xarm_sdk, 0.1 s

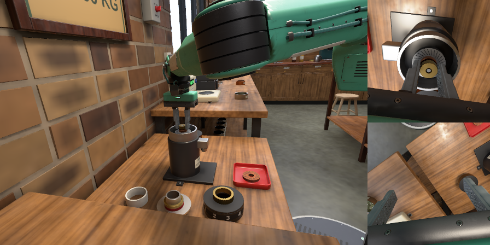R 424 19 467, 0 0 -100, 0 100 0, 110. L 547 375 193, 1 0 -100, 95 31 0, 27. Camera 119 901 429, 59 -74 -32, -79 -61 -6
right.set_servo_cartesian([424.0, 19.1, 466.9, -179.9, -0.2, 180.0])
right.set_gripper_position(850)
left.set_servo_cartesian([547.0, 375.3, 193.2, 179.8, 0.4, 108.1])
left.set_gripper_position(210)

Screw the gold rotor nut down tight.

right.set_servo_cartesian([423.9, 19.2, 466.8, -180.0, -0.1, 180.0])
left.set_servo_cartesian([546.4, 375.3, 193.1, 179.9, 0.4, 86.6])
left.set_gripper_position(4)
